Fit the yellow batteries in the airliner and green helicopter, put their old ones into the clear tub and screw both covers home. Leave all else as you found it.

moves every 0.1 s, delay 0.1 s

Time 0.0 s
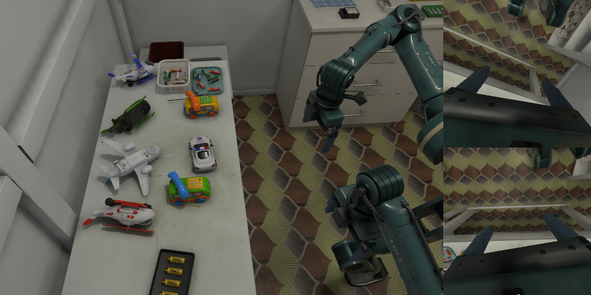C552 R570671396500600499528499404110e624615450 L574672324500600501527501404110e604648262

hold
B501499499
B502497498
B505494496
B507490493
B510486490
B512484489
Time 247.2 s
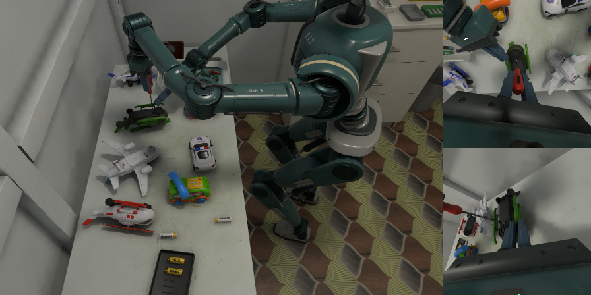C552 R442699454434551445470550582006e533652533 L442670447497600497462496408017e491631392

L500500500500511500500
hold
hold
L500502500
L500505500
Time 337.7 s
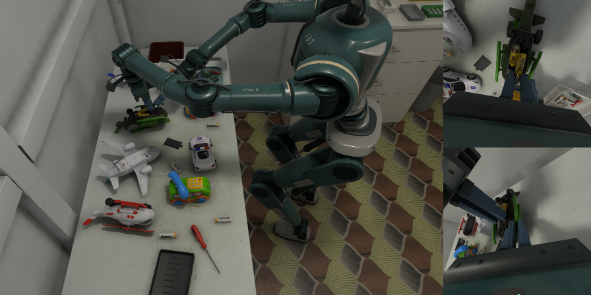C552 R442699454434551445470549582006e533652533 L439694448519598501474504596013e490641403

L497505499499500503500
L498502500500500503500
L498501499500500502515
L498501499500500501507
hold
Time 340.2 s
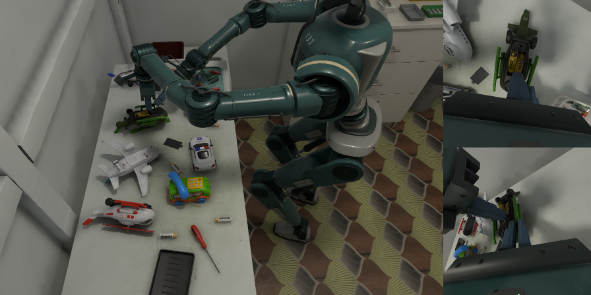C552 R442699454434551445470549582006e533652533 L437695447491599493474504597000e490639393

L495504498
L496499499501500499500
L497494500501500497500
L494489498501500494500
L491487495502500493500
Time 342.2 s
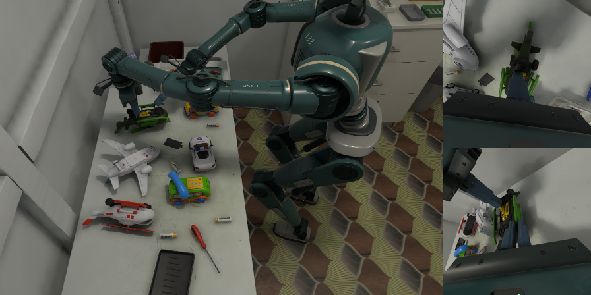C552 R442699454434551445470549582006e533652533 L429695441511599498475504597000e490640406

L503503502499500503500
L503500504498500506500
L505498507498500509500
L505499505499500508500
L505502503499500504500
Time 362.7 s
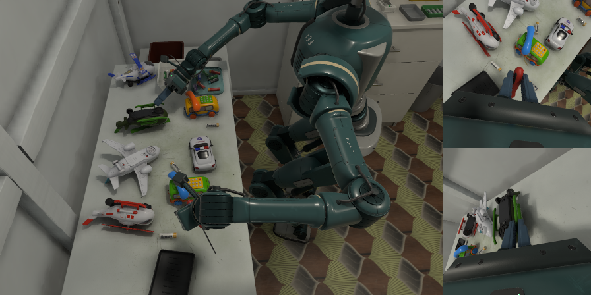C552 R442699455434551445470549582006e533652533 L484679342464576554583500556018e579646328

L497502504533499522500e510543510
L497503505532500522500e503548513
L498504504531500521500e496547515
L498503503528500518500e492543516
L501504500521500514500
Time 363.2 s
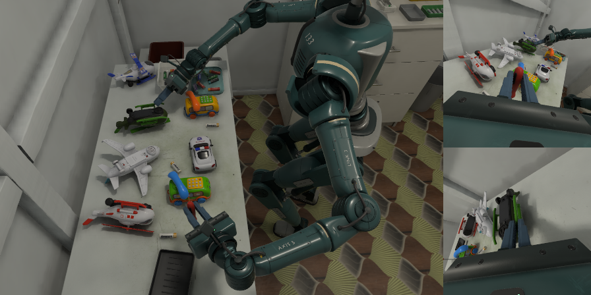C552 R442699455434551445470549582006e533652533 L483680344444518581583500556018e581666333

L503505496513500509500
L505506493506500504500
L506506491
L507506490498500498500
L506507490496500496500
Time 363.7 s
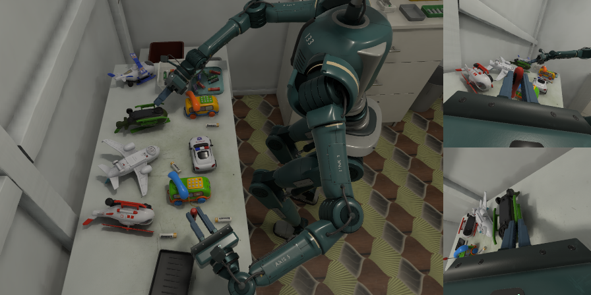C552 R442699455434551445470549582006e533652533 L485682341444491582582500557018e578676337

L505508491491500493500
L505508492485500490500
L506506492481500488500
L506506492479501486500
L505506491478500485500
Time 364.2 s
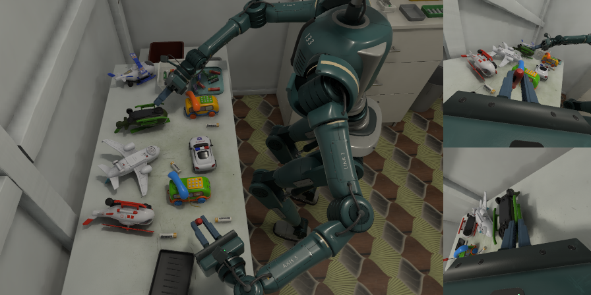C552 R442699455434551445470549582006e533652533 L488686336444516581582500557018e581667334

L505506491477500485500
L505506492478500485500
L505506493478500486500e502475495
L504504494478500486500e500475496
L501501498478500485500e493474495
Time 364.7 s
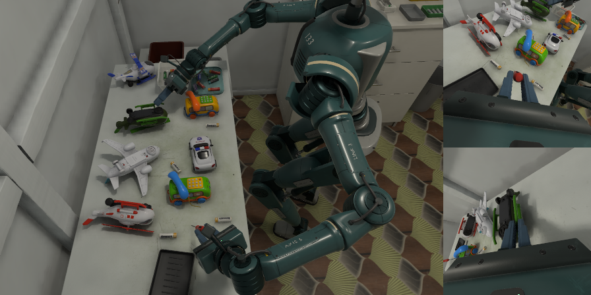C552 R442699455434551445470549582006e533652533 L491690332458566562583500556018e583648329

L496496506478500485497
L491491512479500486500
L488490518479500486500
L487490521479500485500
L486492521479500486500
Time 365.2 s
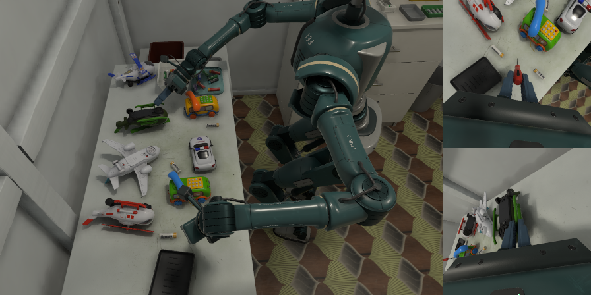C552 R442699455434551445470549582006e533652533 L488687336478592531583500556017e575636327

L486495520481500488500
L490497515486500491500
L494499510491500493500
L497500505
L499500501499500499500
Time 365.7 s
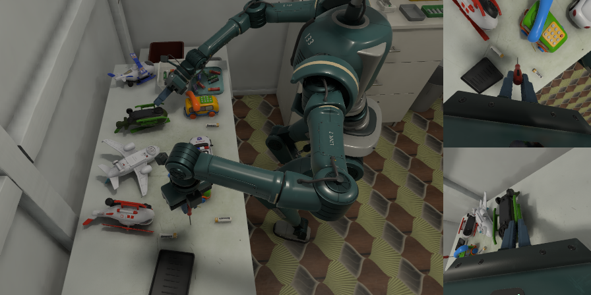C552 R442699455434551445470549582006e533652533 L482684345500600500583500556017e555633327

hold
hold
L500503501
L499506502
L499511502
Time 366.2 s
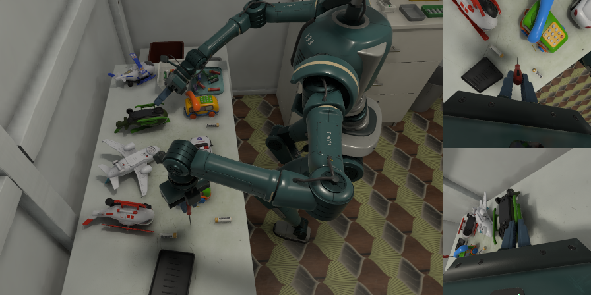C552 R442699455434551445470549582006e533652533 L482684346500600500583500556017e555633327

L499516502
L499518502
L499517502
L499513501
hold
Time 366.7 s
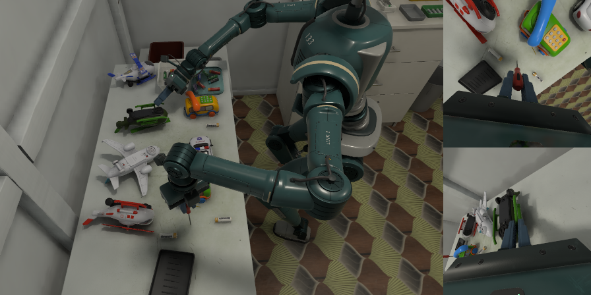C552 R442699455434551445470549582006e533652533 L481689347499600500583500556017e554633328

hold
L501505500
hold
hold
L501505499500500500491
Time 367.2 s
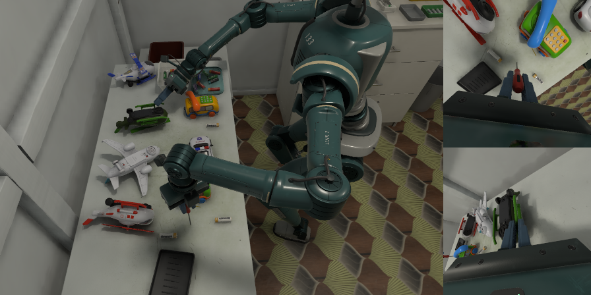C552 R442699455434551445470549582006e533652533 L481690347499600500583501556017e554633328

L501505499500500500491
L501504499500500499491
hold
hold
hold
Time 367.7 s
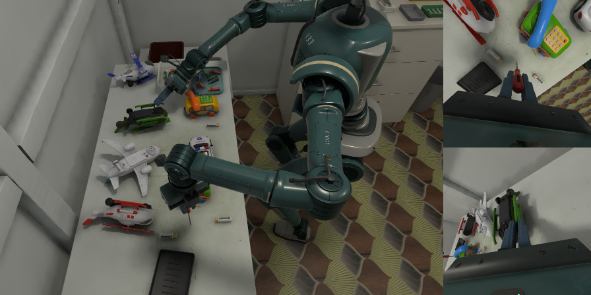C552 R442699455434551445470549582006e533652533 L481690347499600500583501556017e554633328

hold
L501496499
L500485499
L499467501e497503500
L499454504501500501500e494505501
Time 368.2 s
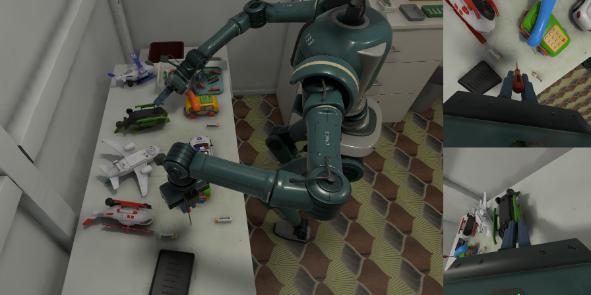C552 R442699455434551445470549582006e533652533 L481685347500600500583500556017e554634328

L496452512501499501500
L492458522500497500500
L486471536500492500500
L482484546500487500500
L479493553499483500500
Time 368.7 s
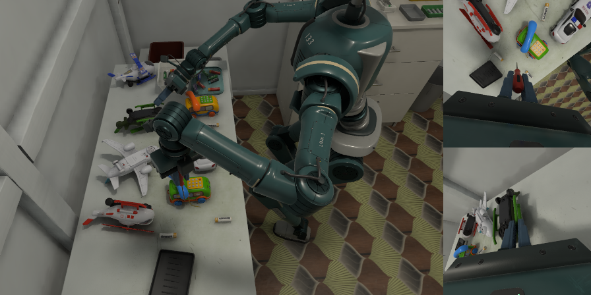C552 R442699455434551445470549582006e533652533 L477664357498600501579501561017e544635330

L478498555500481500500
L479500555500480500500
L479501555500480501500
Re500499500 L478500556500480501500e460498533
L478500556500480501500e463493536
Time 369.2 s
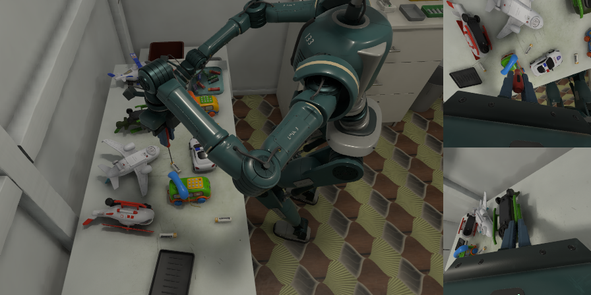C552 R442699455434551445470549582006e533652533 L464663390498600499549502587017e515636347

Re500500500 L479500556500480501500e467486537
L479501556500480501500e470483540
L479500555500480501500e473483543
L478500555500480501500e475485548
L478501555500480501500
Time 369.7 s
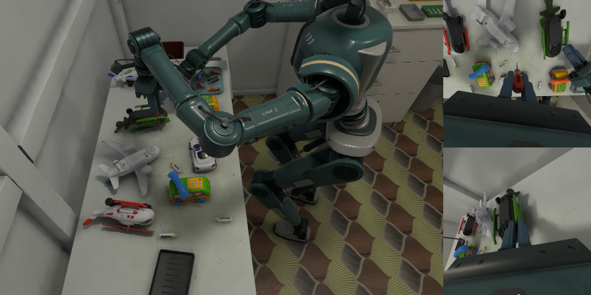C552 R442699455434551445470549582006e533652533 L453663418498600497516503599017e501630365

L479503554500482502500
L482509546500486502500
L486514537500491501500
L491514523501496500500
L495511511
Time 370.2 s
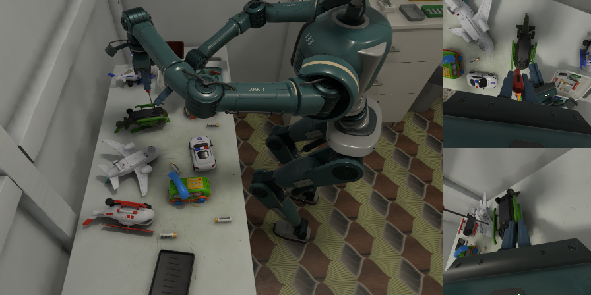C552 R442699455434551445470549582006e533652533 L442666445498600495487505599017e491627392

L498507503
L499502501500500500500
hold
hold
L500502499
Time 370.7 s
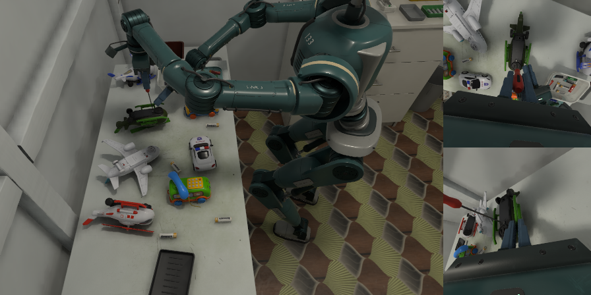C552 R442699455434551445470549582006e533652533 L441669448498600496486504599017e491628395

L499503498500496501500
L499502498501476501500
L500501499501454501500
L501500499501445502500
L501500499501444502500
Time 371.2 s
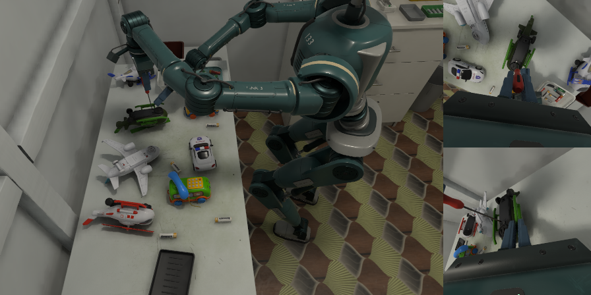C552 R442699455434551445470549582006e533652533 L440670447498600496451503587017e491629394

L501500499502444502500
L501500500502444502500
L501500500501443502500
L501500500501448502500
L501500500501468501500
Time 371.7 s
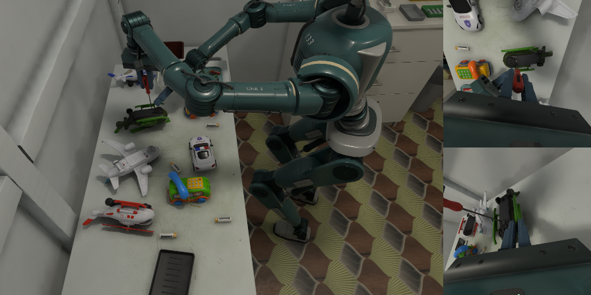C552 R442699455434551445470549582006e533652533 L441670447498600495401497488017e491630394

hold
L500500499500498500500
hold
L500500500
hold
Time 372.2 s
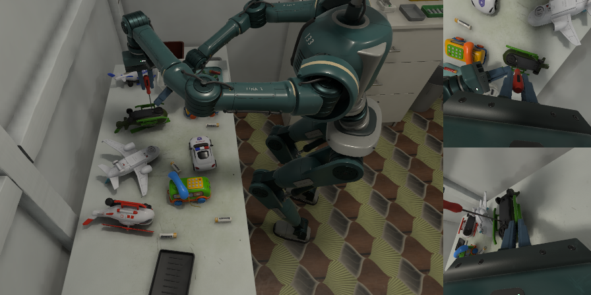C552 R442699455434551445470549582006e533652533 L441670447498600496405497469017e491630393

L501501500
L502503500
L501504500
L500504500
L500504500
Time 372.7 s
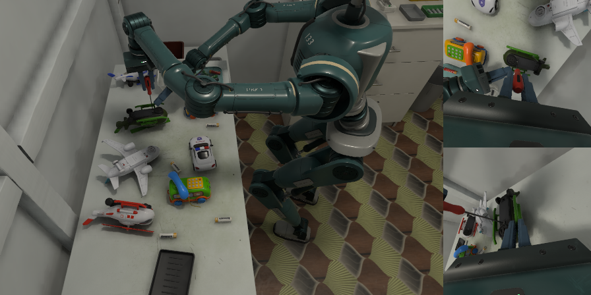C552 R442699455434551445470549582006e533652533 L442671447498600496405497469017e491631393

L500504500
L500500500
hold
hold
hold
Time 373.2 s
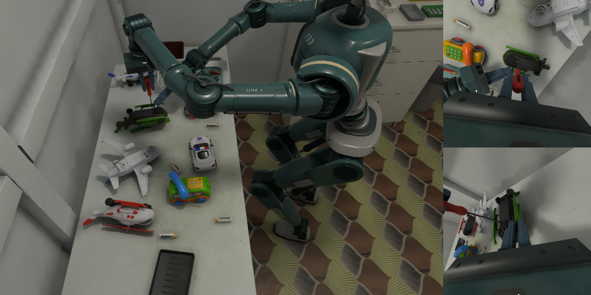C552 R442699455434551445470549582006e533652533 L441672447498600495405496469017e491631393

hold
hold
L500502500
L500503500500504500500
L499503500500524499500
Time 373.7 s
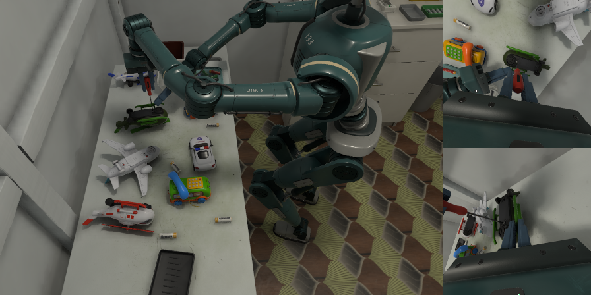C552 R442699455434551445470549582006e533652533 L442672447498600496405496470017e491631393

L498503500499545498500
L498503500499554498500
L498503501499556498500
L498503501498556498500
L499503502498557498500
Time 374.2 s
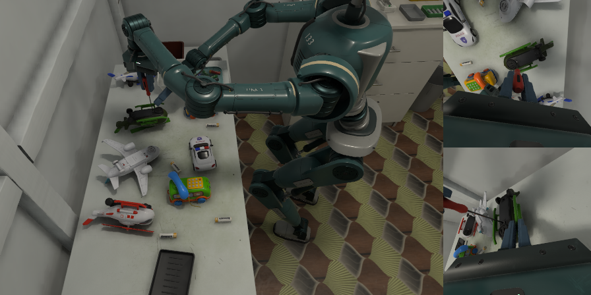C552 R442699455434551445470549582006e533652533 L441672447498600496416500554017e491630393

L499504501499557497500
L499504502499557497500
L500504502499557497500
L500504502498556498500
L501504502499556497500
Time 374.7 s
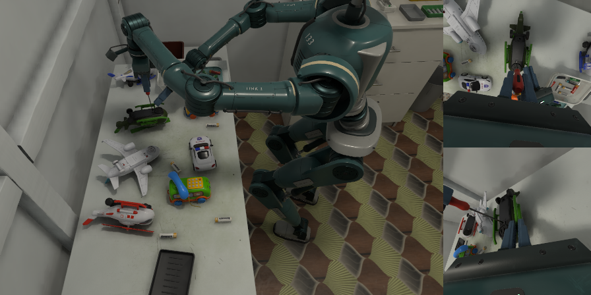C552 R442699455434551445470549582006e533652533 L440672448498600496498504600017e490630394

L501504502499557497500
L501504501499557497500
L501504501498556497500
L502504501498556497500
L502503500498557497500
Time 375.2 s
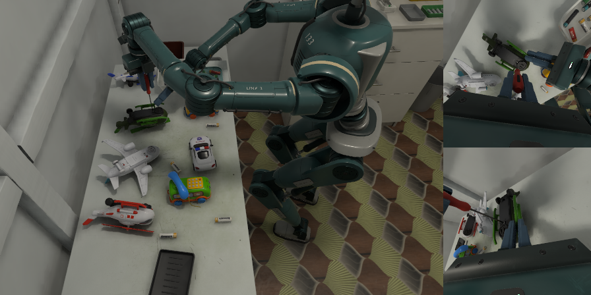C552 R442699454434551445470549582006e533652533 L441672448498600495587504550017e490630395

L502503499499557497500
L501503499499556497500
L501503499498557497500
L501503499498557498500
L501503499498557498500
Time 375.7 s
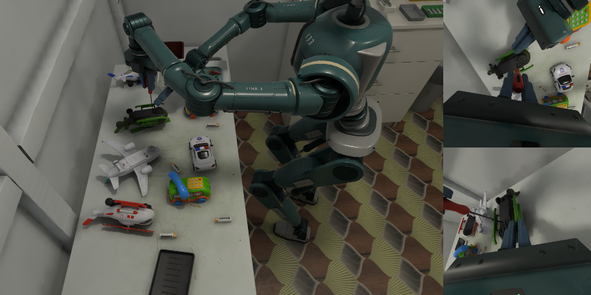C552 R442699455434551445470549582006e533652533 L442672448498600495579499438017e491630394

L500503498498556498500
L500503498498556498500
L500503498498557498500
L499503498498557498500
L499502498499553497500
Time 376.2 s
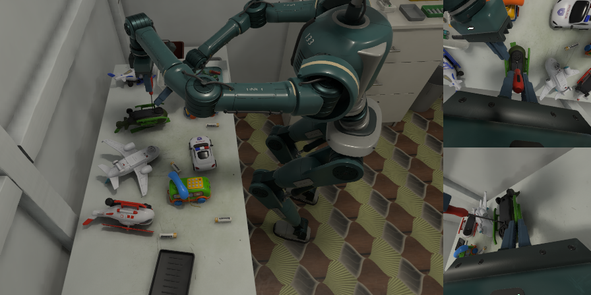C552 R442699455434551445470549582006e533652533 L442672448497600495483495402017e491630393

L499498499499532498500
L500493500500507500500
L500493501500479501500
L500497502501455502500
L500500502501446502500
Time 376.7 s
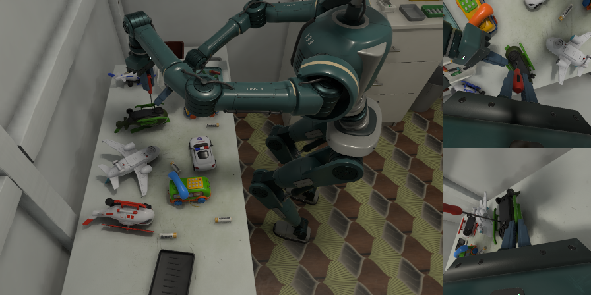C552 R442699455434551445470549582006e533652533 L442670447498600495469495405017e491629393

L500500502502445502500
L500500502502444503500
L500500501501444503500
L499500501501444502500e501497501
L499500501502445502500
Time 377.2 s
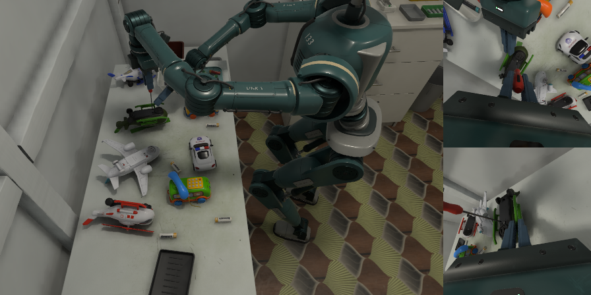C552 R442699455434551445470549582006e533652533 L442670448498600495569498427017e491629394

L499500501502445503500
L498500500501444502500
L498500500502444502500
L499500500502444503500
L499500499501444503500
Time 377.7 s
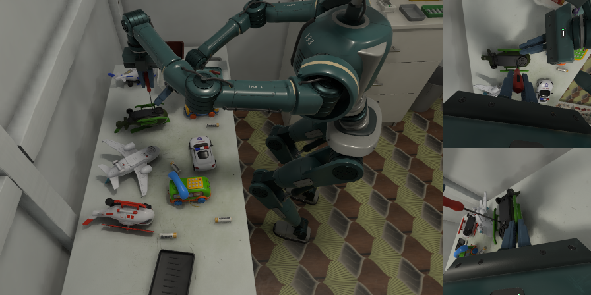C552 R442699455434551445470550582006e533652533 L441670449498600496597503526017e491629395

L498500499501444502500
L498500499502444502500
L499500499502445502500
L500500498501444502500
L500500498501444502500
